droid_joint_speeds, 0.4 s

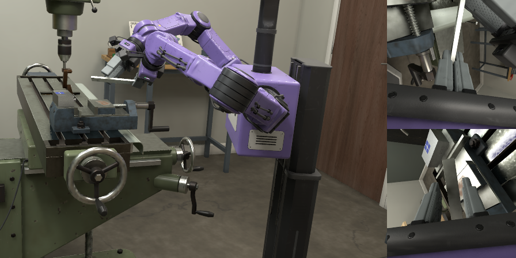R joints 139 30 63 104 99 40 82, 548 31 1101, 54 56 -63, -9 -70 -71, 34. L joints 127 60 79 123 103 55 52, 450 55 1090, 33 -69 -64, -9 -70 71, 6. Torso joints 652. Base. Camera 374 1550 1364, -7 -96 -27, -100 5 8

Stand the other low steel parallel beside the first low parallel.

[0.18, 0.23, 0.02, 0.21, 0.06, 0.24, -0.30, 0.63, -0.05, -0.04, 0.02, -0.17, 0.10, 0.20, -0.60, 1.00, 0.000, 0.000, 0.000, 0.000]
